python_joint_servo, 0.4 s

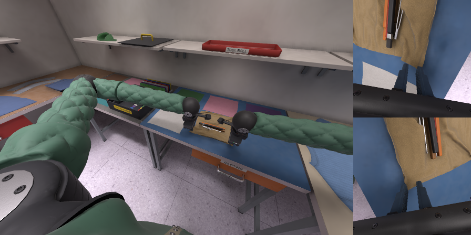R joints 86 40 -98 129 60 -85 3, 627 -70 804, 36 -1 -93, 93 -2 36, 20. L joints 85 51 -96 132 60 -81 -8, 630 155 805, 35 -1 -94, -93 3 -35, 18. Torso joints 543. Base. Camera 138 35 1311, 69 31 -65, 41 -91 0
right.servo_j([1.508, 0.704, -1.706, 2.258, 1.046, -1.481, 0.058])
right.gripper.move(0.020)
left.servo_j([1.477, 0.896, -1.670, 2.300, 1.044, -1.419, -0.141])
left.gripper.move(0.018)
torso.move(0.543)
base.move(0.000, 0.000, 0.000)

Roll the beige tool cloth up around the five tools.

right.servo_j([1.510, 0.665, -1.660, 2.137, 1.263, -1.477, -0.045])
right.gripper.move(0.028)
left.servo_j([1.502, 0.851, -1.633, 2.159, 1.296, -1.448, -0.269])
left.gripper.move(0.024)
base.move(0.000, 0.000, -0.001)
